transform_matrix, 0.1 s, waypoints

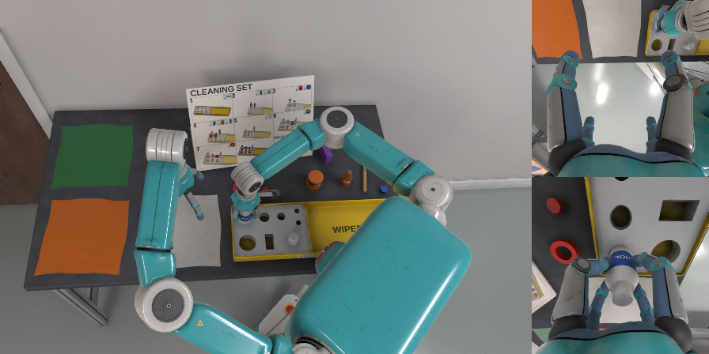R 445 -25 896, 0 -1 -100, -3 100 -1, 36, tips 0 -23 123, 25 0 123, 0 26 123, -24 0 123. L 491 174 1222, 0 0 -100, 0 -100 0, 126, tips 0 73 123, 73 0 123, 0 -73 123, -73 0 123. Base. Camera 87 436 2167, 27 -41 -87, -75 -66 8
right matrix: -1.000 -0.026 -0.004 0.445 -0.026 1.000 -0.008 -0.025 0.004 -0.008 -1.000 0.896; gripper: 0.036; thumb: 0.000 -0.023 0.123; index: 0.025 0.000 0.123; middle: 0.000 0.026 0.123; ring: -0.024 0.000 0.123
left matrix: 1.000 0.000 -0.002 0.491 0.000 -1.000 0.000 0.174 -0.002 0.000 -1.000 1.222; gripper: 0.126; thumb: 0.000 0.073 0.123; index: 0.073 0.000 0.123; middle: 0.000 -0.073 0.123; ring: -0.073 0.000 0.123
base: 0.000 0.000 0.000

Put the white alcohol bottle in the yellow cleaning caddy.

right matrix: -1.000 -0.026 -0.004 0.445 -0.025 1.000 -0.008 -0.025 0.004 -0.008 -1.000 0.883; gripper: 0.022; thumb: 0.001 -0.005 0.115; index: 0.000 0.001 0.111; middle: 0.004 0.000 0.110; ring: -0.002 0.001 0.112
left matrix: 1.000 0.000 -0.001 0.491 0.000 -1.000 0.000 0.175 -0.001 0.000 -1.000 1.222
base: 0.000 0.000 -0.001
